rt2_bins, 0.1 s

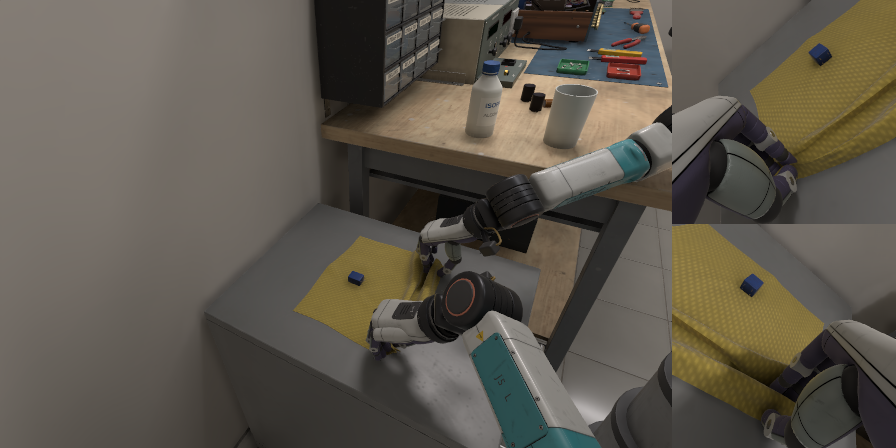R 383 -183 16, 4 3 -100, 100 -2 4, 12, tips 15 31 122, 21 58 122, 4 57 123, -12 62 119, -28 61 108. L 380 18 14, 6 -4 -100, -100 2 -6, 0, tips 17 -48 116, 20 -60 122, 4 -57 121, -13 -59 120, -28 -61 107. Camera 246 394 577, 42 -67 -61, -86 -50 -5

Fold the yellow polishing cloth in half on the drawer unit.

0 130 127 128 128 128 128 244 128 130 128 128 128 128 128 127 128 128 127 128 128 127 128 128 128 128 128 128 128 255 128 127 127 128 129 127 128 128 128 128 129 128 128 129 128
